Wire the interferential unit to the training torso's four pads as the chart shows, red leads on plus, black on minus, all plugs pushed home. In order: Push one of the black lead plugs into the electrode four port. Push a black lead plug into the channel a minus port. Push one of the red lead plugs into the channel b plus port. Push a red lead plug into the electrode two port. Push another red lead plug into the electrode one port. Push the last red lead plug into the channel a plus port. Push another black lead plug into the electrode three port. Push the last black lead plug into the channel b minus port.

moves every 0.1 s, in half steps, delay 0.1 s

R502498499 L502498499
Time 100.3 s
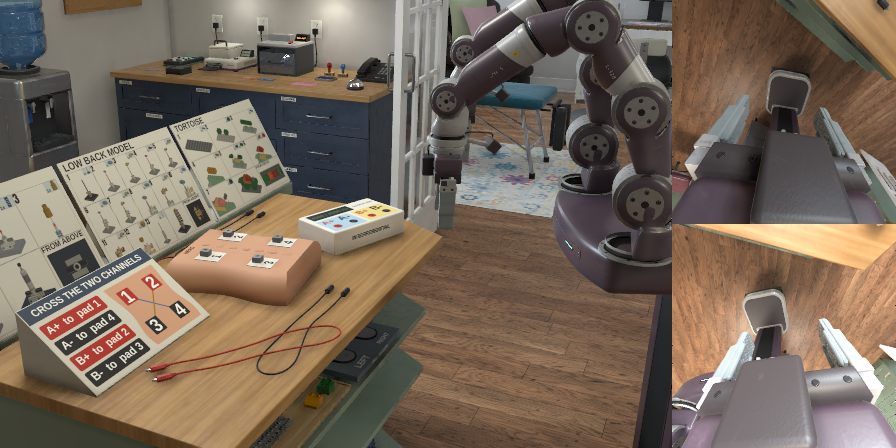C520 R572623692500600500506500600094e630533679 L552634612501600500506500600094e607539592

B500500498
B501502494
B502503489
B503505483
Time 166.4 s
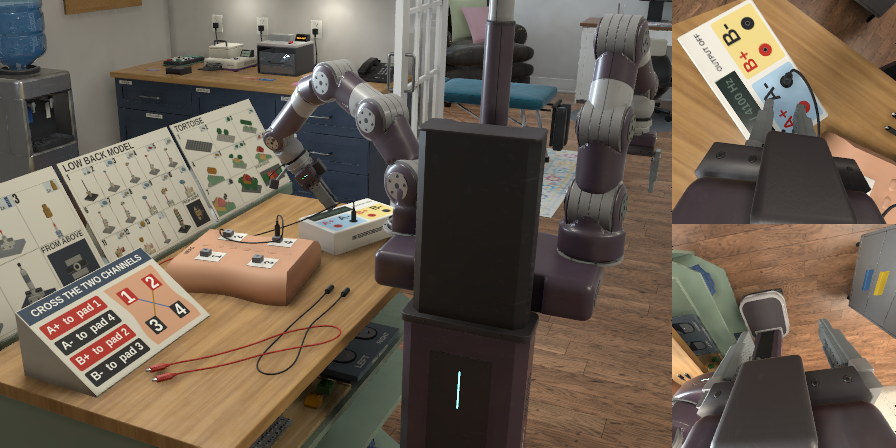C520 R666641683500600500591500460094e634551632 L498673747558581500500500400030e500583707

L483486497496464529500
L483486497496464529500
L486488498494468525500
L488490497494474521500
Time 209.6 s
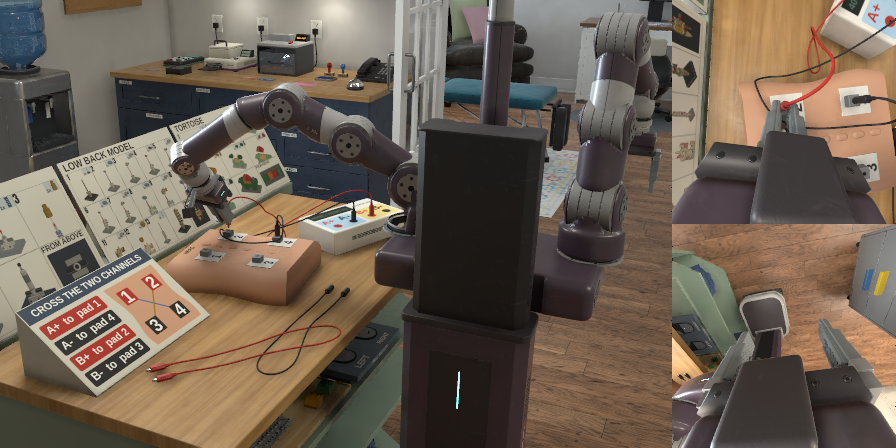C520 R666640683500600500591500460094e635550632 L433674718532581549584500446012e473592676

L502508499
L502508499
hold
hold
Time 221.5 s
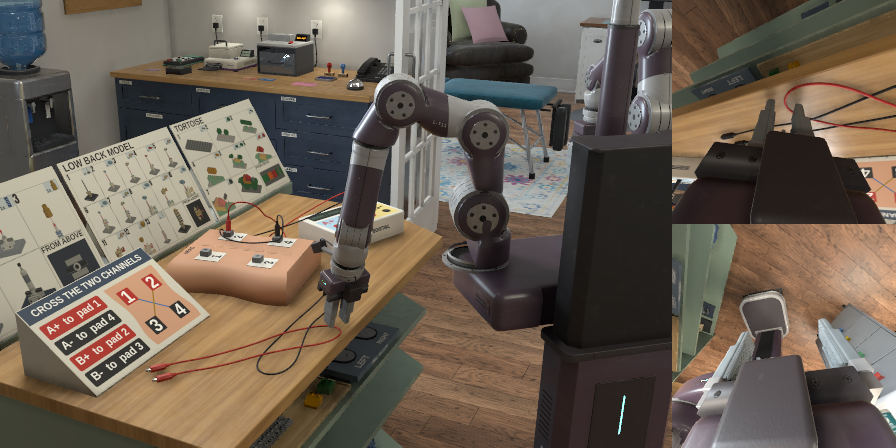C520 R654641706500600500597500524094e659549647 L500699630486596523415501447026e528577615

L502510499
L500506500
L500506500500500500474
hold
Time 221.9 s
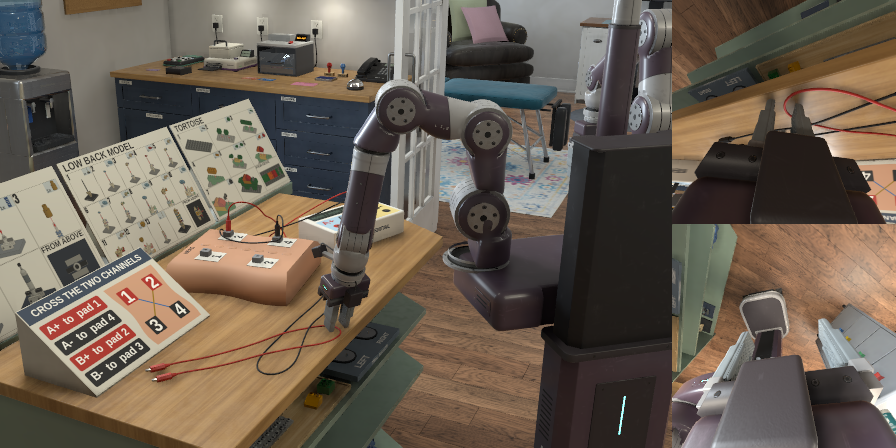C520 R654641706500600500597500524094e659549647 L500701630485596524415500447026e528579615

hold
hold
hold
hold
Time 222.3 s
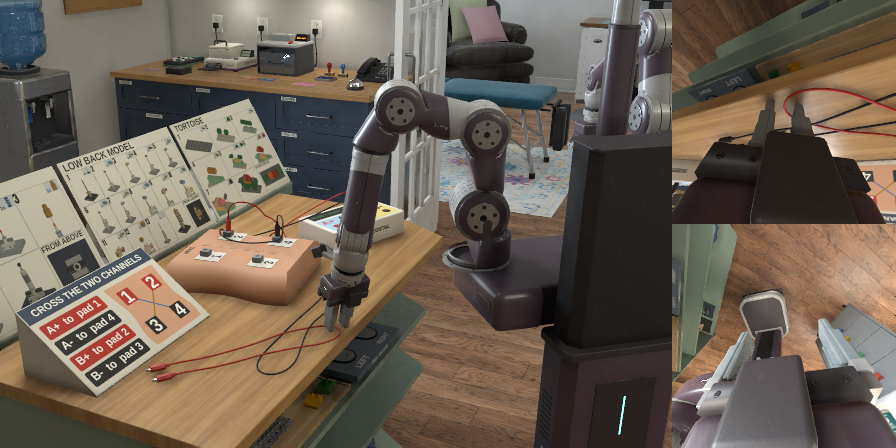C520 R654641706500600500597500524094e659549647 L500701630486596524415500447026e528579615

hold
L496502500500500500500
hold
hold
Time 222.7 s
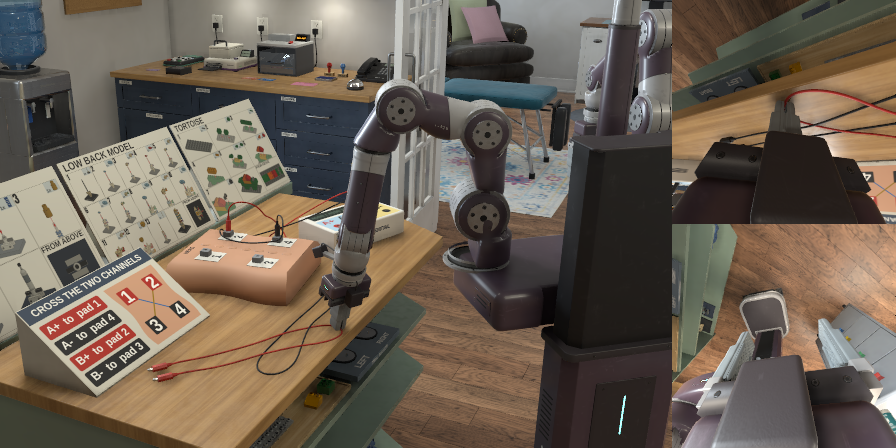C520 R654641706500600500597500524094e659549647 L501701630486596524415501447002e528579615

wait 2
L497500499
L497498499
L500498500
hold
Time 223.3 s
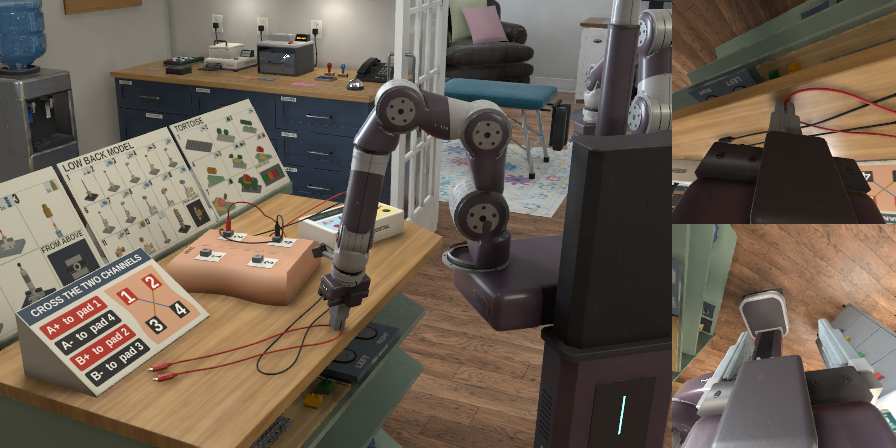C520 R654641706500600500597500524094e659549647 L500701630486596523415500447002e529579615

L503492501503500501500
L502466499511500504500
R502500499 L502434499523500507500
L504404498537502508500
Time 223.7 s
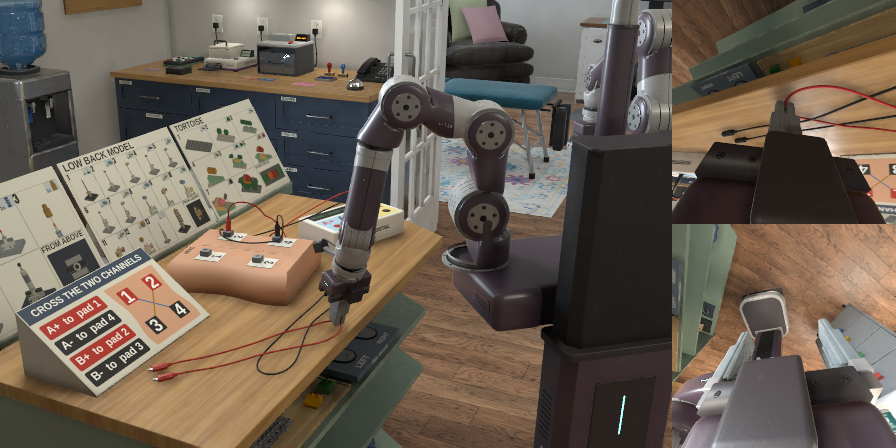C520 R653641706500600500597500524094e659549647 L500696630484594529415501447002e531577613

L504382498548506512500
L504364498552508515500
Re502500499 L506358499551512518500e550450471
L507364501545514518500e542460482
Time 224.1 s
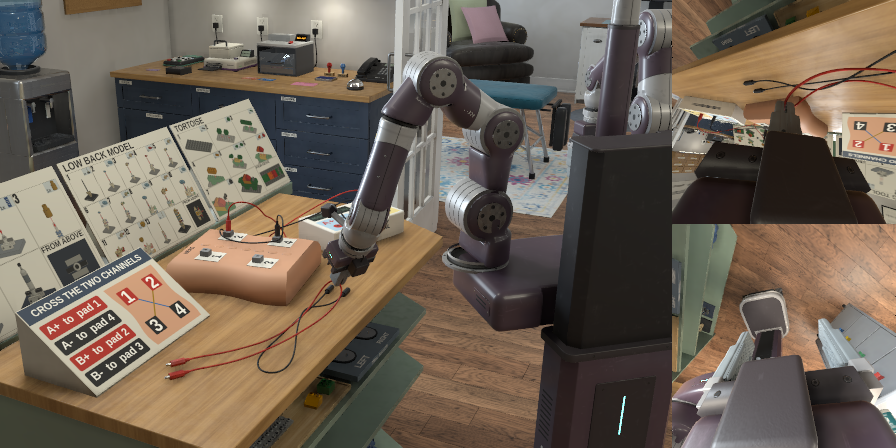C520 R654641706500600500597500524094e659549647 L501670629476577559413509452002e542564605

Re499496503 L504376500537516517500e531466491
L503382501530516516500e531472500
Re500500500 L503388501525516519500e532474507
Re500502500 L504392503519516520500e532476511
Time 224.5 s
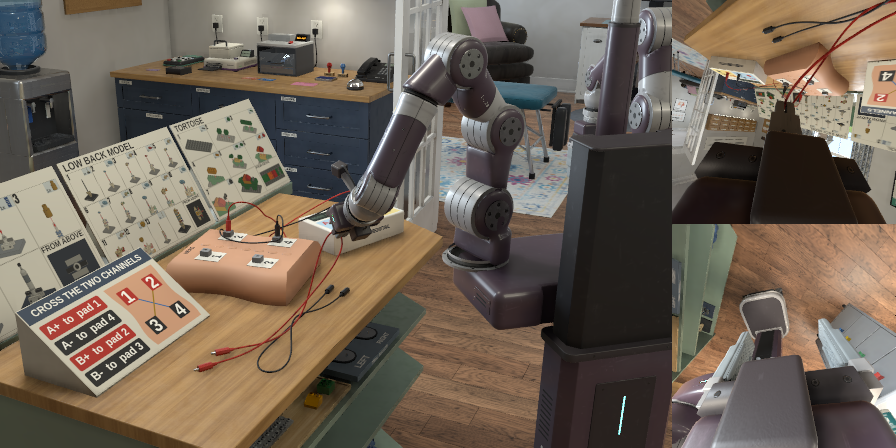C520 R654641706500600500597500524094e659549648 L501643629474557578407508463002e552556604

L504402503514516520500
L501412502511516519500
L495420498509514518500
L480430492504510518500
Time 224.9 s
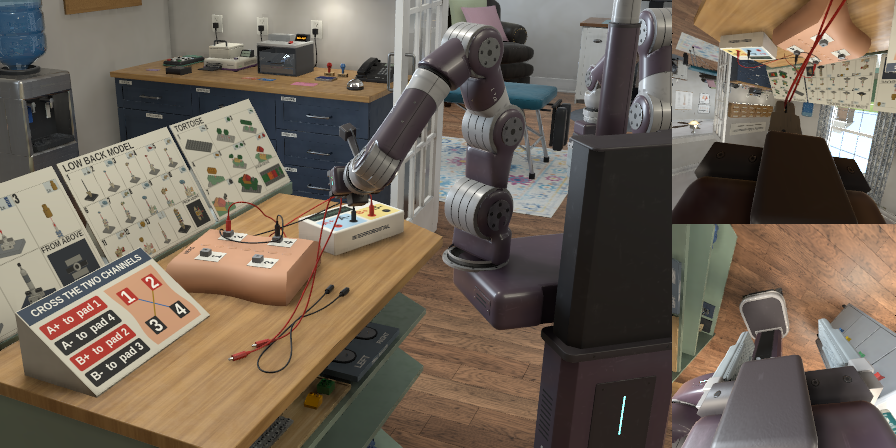C520 R654641706500600500597500524094e659549648 L501623629476547585404497474002e559552607

L466442485500506518500
L450452480498500519500
L439460474496494520500
L429466468493488521500
